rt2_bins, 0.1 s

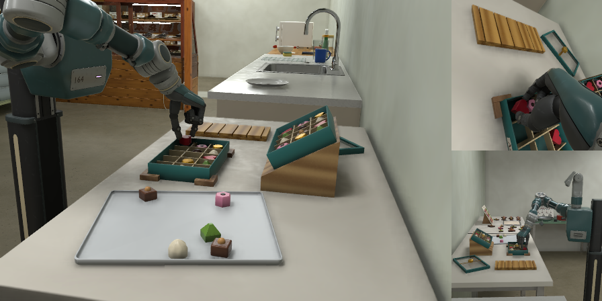R 400 52 56, 1 -1 -100, 44 90 0, 14, tips 15 26 125, 15 65 126, 6 44 68, -10 41 61, -22 40 55. Base. Camera 992 -926 352, -42 86 -29, 90 44 3

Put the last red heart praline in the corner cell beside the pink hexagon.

0 128 128 127 129 129 129 214 128 127 128 128 129 128 128 128 128 128 128 128 128 128 128 128 128 128
